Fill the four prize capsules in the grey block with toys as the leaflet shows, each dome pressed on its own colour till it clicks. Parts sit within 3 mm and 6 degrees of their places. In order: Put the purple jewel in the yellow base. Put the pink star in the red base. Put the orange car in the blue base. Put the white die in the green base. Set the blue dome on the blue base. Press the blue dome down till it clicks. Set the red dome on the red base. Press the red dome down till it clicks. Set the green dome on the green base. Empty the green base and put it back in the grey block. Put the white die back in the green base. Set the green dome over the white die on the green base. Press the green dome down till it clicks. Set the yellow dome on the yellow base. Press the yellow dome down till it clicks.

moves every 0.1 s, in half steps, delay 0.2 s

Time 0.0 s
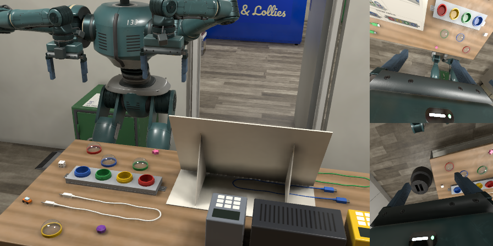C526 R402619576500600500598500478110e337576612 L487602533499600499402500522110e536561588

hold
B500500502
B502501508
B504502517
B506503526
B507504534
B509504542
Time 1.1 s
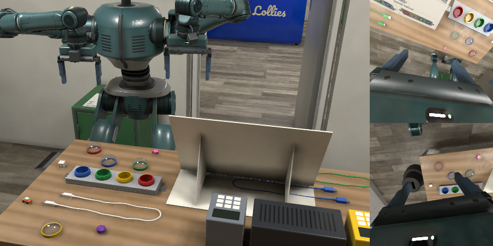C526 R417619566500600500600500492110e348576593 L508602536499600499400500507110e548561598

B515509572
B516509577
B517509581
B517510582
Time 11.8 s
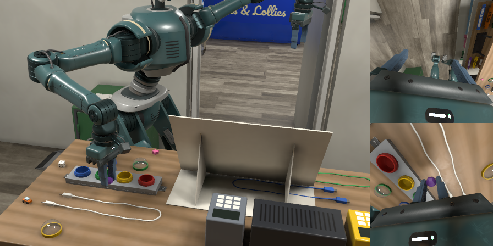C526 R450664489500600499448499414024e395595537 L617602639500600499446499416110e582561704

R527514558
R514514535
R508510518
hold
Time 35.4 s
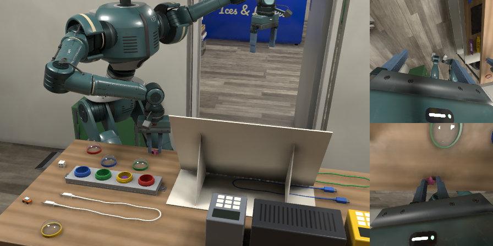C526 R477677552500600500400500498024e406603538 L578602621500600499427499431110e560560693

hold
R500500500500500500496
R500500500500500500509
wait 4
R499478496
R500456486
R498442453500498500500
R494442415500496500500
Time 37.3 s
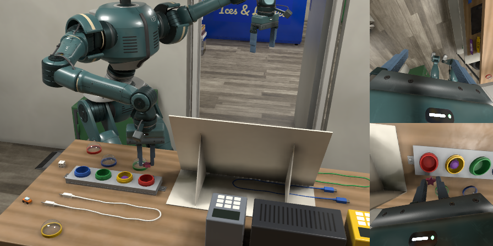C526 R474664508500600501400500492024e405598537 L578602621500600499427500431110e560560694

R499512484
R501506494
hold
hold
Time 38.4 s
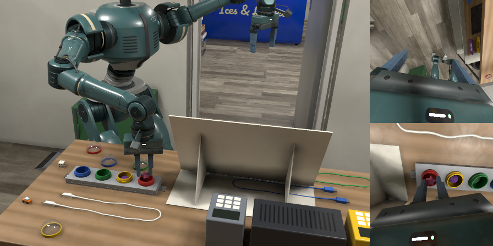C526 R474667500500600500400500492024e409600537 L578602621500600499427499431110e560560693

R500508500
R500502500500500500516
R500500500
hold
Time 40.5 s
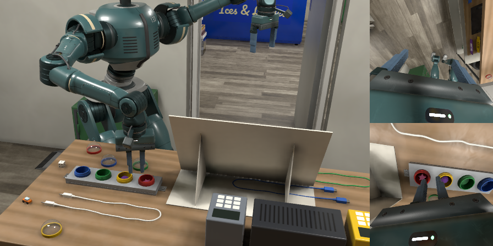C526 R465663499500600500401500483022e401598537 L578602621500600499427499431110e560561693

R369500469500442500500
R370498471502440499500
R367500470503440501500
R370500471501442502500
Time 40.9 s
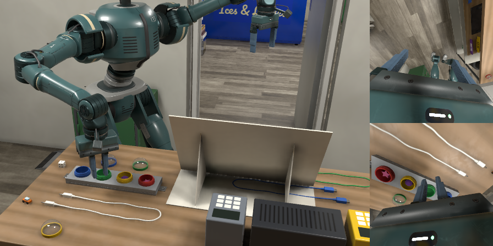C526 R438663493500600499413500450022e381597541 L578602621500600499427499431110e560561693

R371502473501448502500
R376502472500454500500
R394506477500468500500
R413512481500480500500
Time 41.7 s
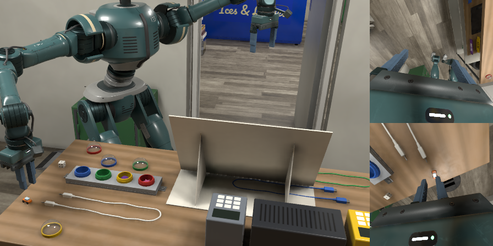C526 R392666482501600500455501411022e363597550 L578602621500600499427499431110e560561693

R500502500498500501500
hold
R500500500
hold
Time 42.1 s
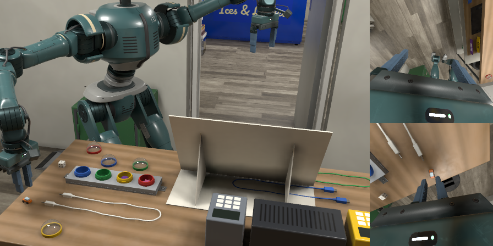C526 R390668482500600500455500411022e363597550 L578602621500600499427499431110e560561693

hold
hold
R502518496500502500500
R503538493500506500500
R504544495
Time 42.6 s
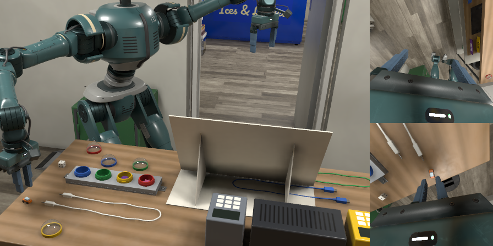C526 R390668482500600500455500411022e362597550 L578602622500600499427499431110e560561693

R503532498500504500500
R500518500
hold
hold
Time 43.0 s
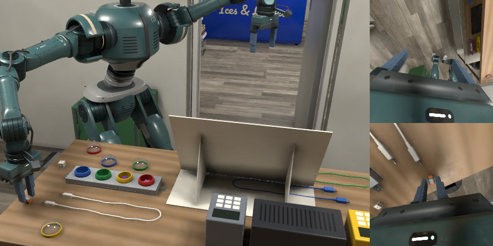C526 R391676481500600500452500413022e365599549 L578602621500600499427499431110e560561693

R500498500500500500497
hold
R500500500500500500497
hold
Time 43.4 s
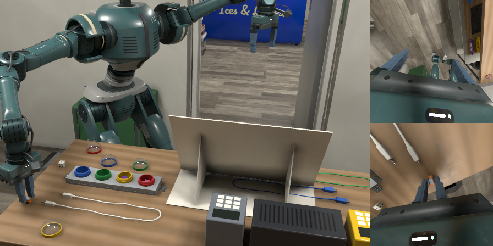C526 R391676481500600500451500413019e365599549 L578602621500600499427499431110e560561693

R500500500500500500497
hold
R500500500500500500497
hold
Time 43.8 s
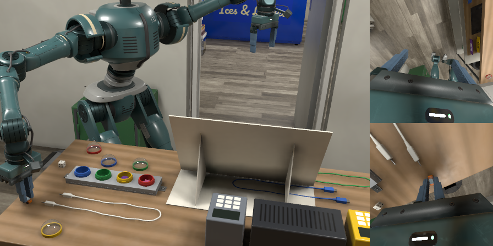C526 R391676481500600500451500413013e365599549 L578602621500600499427499431110e560561693

R500500500500500500497
hold
hold
hold
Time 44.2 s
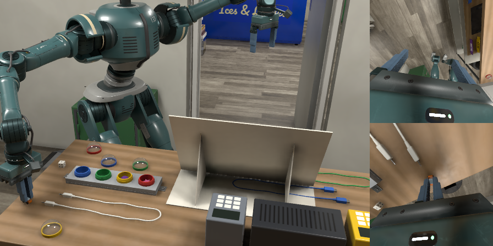C526 R391676481500600500451500413009e365599549 L578602621500600499427499431110e560561693

R503482501500498500500
R510462508500496500500
R529446529500490500500
R552444549500484500500
R573458570500478500500
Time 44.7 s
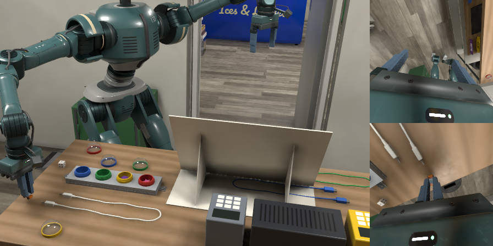C526 R392671482500600500453500412009e364598549 L578602621500600499427499431110e560561693

R585478581500476500500
R586494582502476499500
R581502578502478499500
R571506568502484499500
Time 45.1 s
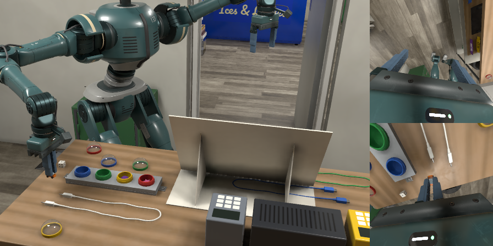C526 R408663497500600499468499405009e358596553 L578602622500600499427499431110e560561693

R558508555502492499500
R539512537
R525512524
R512508511
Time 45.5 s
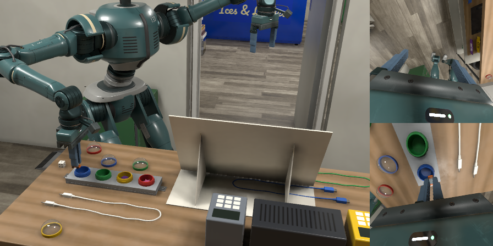C526 R421664511500600500478500403009e359596553 L578602621500600499427499431110e560561693

R502504503500498500500
hold
hold
R500500500
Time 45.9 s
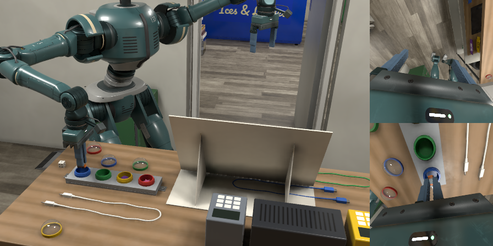C526 R424666513500600500478500402009e360597552 L578602621500600499427499431110e560561693

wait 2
R501510497
R502520496
R501526497
R499526498
R500522500
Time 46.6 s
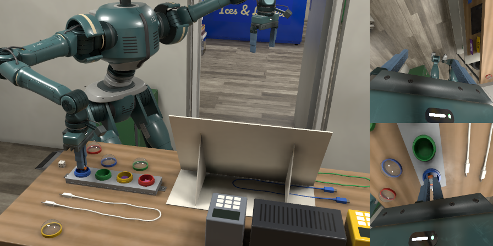C526 R424668512500600500478500402009e361597551 L578602621500600499427499431110e560561693

R500518500
hold
R500504500500500500504
hold
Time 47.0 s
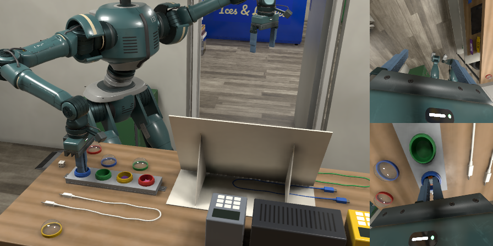C526 R424673512500600500478500402009e362598551 L578602621500600499427499431110e560561693

R500496500
R500478500
R500460500
R500456500
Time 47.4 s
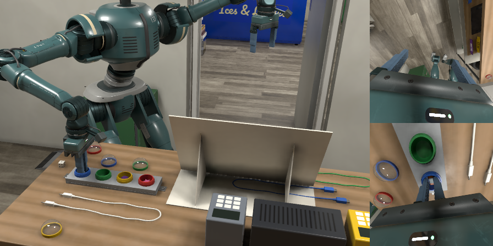C526 R424672512500600500478500402013e362598551 L578602621500600499427499431110e560561693

R500462500
R500476500
hold
R500500500
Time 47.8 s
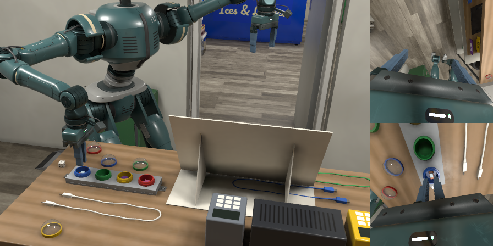C526 R424664512500600500478500402013e360597552 L578602621500600499427499431110e560561693

hold
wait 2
R484500513500500500517
R465500530500498500500
R441500549500494500500
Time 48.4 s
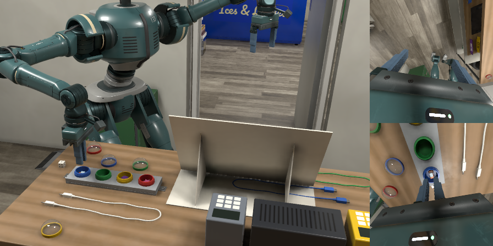C526 R424663512500600500478500402013e360597552 L578602621500600499427499431110e560561693

R426500561500490500500
R426506561500492500500
R439510553503494501500
R457516536
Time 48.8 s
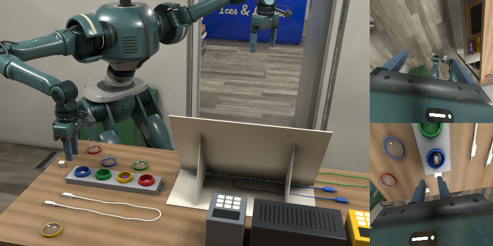C526 R412664521500600499482499402030e350593561 L578602621500600499427499431110e560561693

R474518522
R489514509500500500500
hold
hold
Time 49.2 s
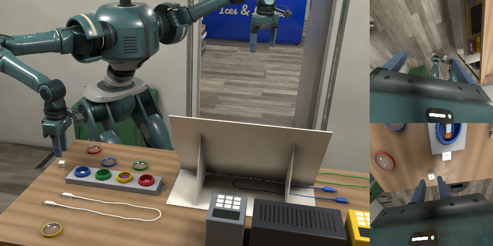C526 R403667530500600500485500401030e343590570 L578602622500600499427499431110e560561693

hold
hold
R501518497500498500500
R501534497500496500500
R501538497500496500500
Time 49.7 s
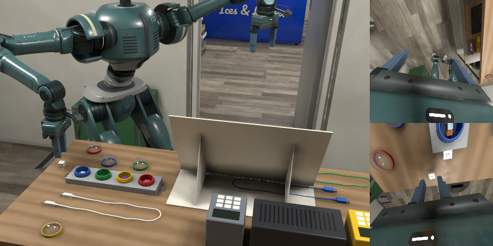C526 R402668530500600500485500401030e342590570 L578602621500600499427499431110e560561693

R500530500
R500516500500498500500
R500506500
hold
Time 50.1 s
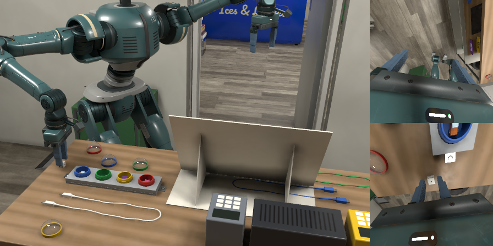C526 R402675530500600500487500401030e344591568 L578602621500600499427499431110e560561693

hold
R500500500500500500497
R500500500500500500496
hold
R500500500500500500497
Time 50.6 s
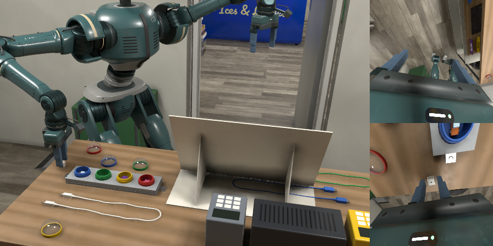C526 R402675529500600500488500401026e344591567 L578602621500600499427499431110e560561693

hold
R500500500500500500497
hold
R500500500500500500497
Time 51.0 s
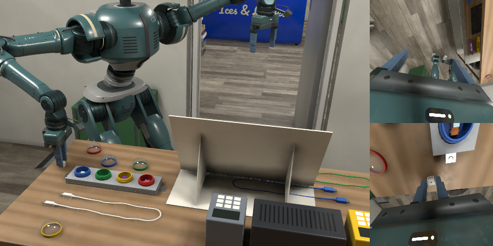C526 R402675529500600500488500401020e344591567 L578602621500600499427499431110e560561693

hold
hold
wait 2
R503482498500508500500
R509464496500518500500e495506503
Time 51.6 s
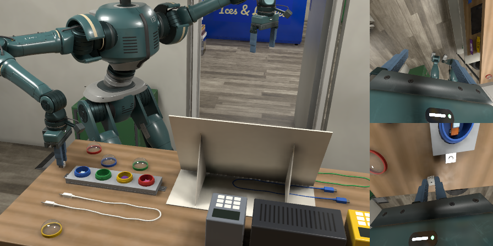C526 R402675529500600500488500401018e344591567 L578602621500600499427499431110e560561693

R523456487500538500500
R534458480498556501500
R542468477498566501500
R544478476500568500500
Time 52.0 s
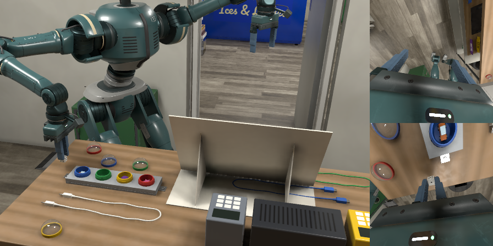C526 R406668528500600500468500405018e344592567 L578602622500600499427499431110e560561693

R544488476500568500500
R542492477500568500500
R541496478500568500500
R542498477497568499500
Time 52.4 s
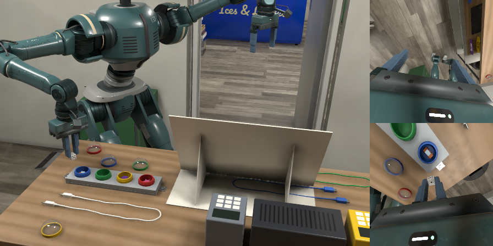C526 R415664523500600500427500432018e350594561 L578602621500600499427500431110e560561693

R542500477498566501500
R544500476500566500500
R549502472499568498500
R552502470497566499500e550508467
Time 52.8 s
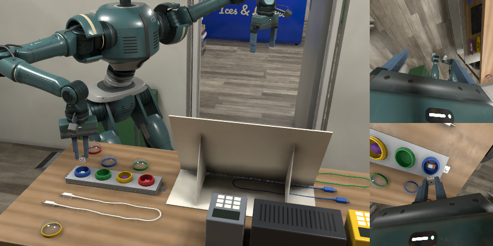C526 R424663518500600500403500475018e357596554 L578602621500600499427500431110e560561693

R556504468498552501500e554504466
R558504469500536500500
R544508476500518500500
R528508484
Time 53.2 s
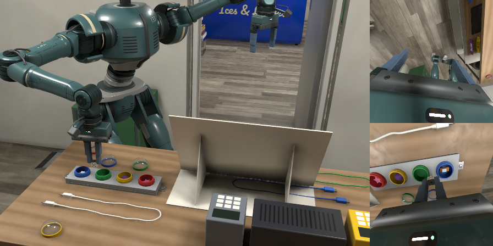C526 R435664511500600500401500517018e368598547 L578602622500600499427500431110e560561693

R513506494
hold
hold
R500500500
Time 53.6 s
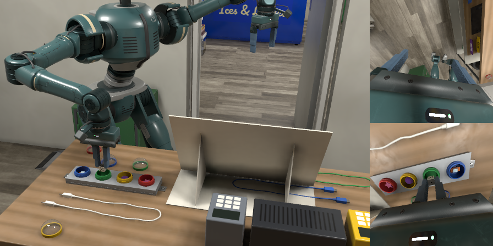C526 R441665508500600500402500522018e375599544 L578602621500600499427499431110e560561693

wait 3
R499512498
R499524498
R499526498
R499520498
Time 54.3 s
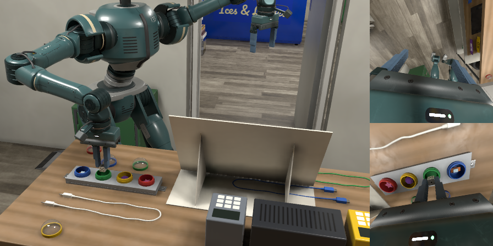C526 R441666508500600500402500522018e375599544 L578602622500600499427499431110e560561693

R499512498
R500504500500500500516
hold
hold
